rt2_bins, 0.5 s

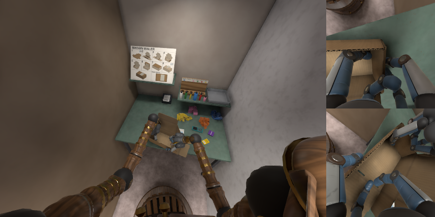R 546 -143 46, 40 52 -75, 85 -51 10, 136, tips 0 -79 178, -13 0 156, 0 77 178, -45 -1 177. L 651 3 34, 13 5 -99, -18 98 3, 0, tips 0 24 179, 48 0 179, -1 29 103, -25 0 179. Base. Head -8 47. Camera 110 -12 973, 67 -10 -74, -14 -99 0

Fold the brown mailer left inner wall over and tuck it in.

0 128 128 128 128 128 128 97 128 128 128 128 128 128 128 128 128 128 128 128 130 130 144 106 144 127 255 128 128 128 129 133 128 130 128 128 128 128 128 128 128 128 128 128
